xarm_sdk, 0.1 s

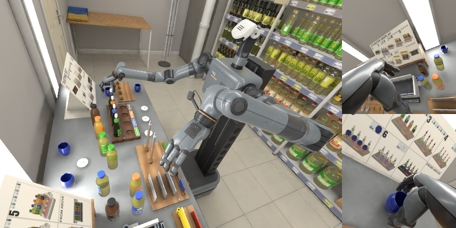R 689 -515 45, 0 -1 -100, 96 -27 1, 63, tips 16 7 124, 27 86 124, 6 86 125, -13 40 66. L 558 377 378, 0 0 -100, -91 -42 0, 96, tips 17 13 122, 29 -106 123, 6 -107 125, -18 -107 121. Base. Camera 769 637 815, -39 -66 -64, -91 37 17
right.set_servo_cartesian([689.2, -514.6, 45.1, 179.7, 0.3, 74.3])
right.set_gripper_position(557)
right.move_thumb(16.4, 6.8, 123.6)
right.move_index(27.1, 86.0, 124.4)
right.move_middle(5.6, 86.4, 124.8)
right.move_ring(-13.1, 39.8, 66.3)
left.set_servo_cartesian([558.4, 377.4, 377.7, -180.0, 0.0, -65.3])
left.set_gripper_position(850)
left.move_thumb(16.9, 12.7, 122.0)
left.move_index(29.1, -106.0, 123.5)
left.move_middle(5.6, -106.9, 124.6)
left.move_ring(-18.0, -107.0, 121.0)
base.move(0.0, 0.0, 0.0)

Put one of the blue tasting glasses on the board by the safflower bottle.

right.set_servo_cartesian([689.8, -514.3, 43.1, 179.6, 0.3, 74.3])
right.set_gripper_position(463)
right.move_thumb(16.3, 12.3, 123.6)
right.move_index(26.2, 80.5, 124.4)
right.move_middle(5.6, 81.8, 124.8)
right.move_ring(-13.3, 39.7, 66.4)
base.move(-0.1, 0.0, 0.0)
